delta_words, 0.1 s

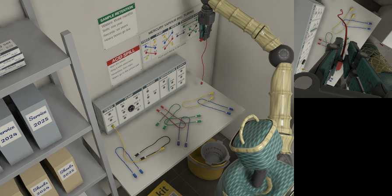R 263 1006 1490, -3 100 -4, 76 -1 -65, 13. Base. Camera 1539, -5 71 71, 100 7 0

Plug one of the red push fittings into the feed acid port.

R right 3 up 14 away 1 cw 1 close 13 B500500500
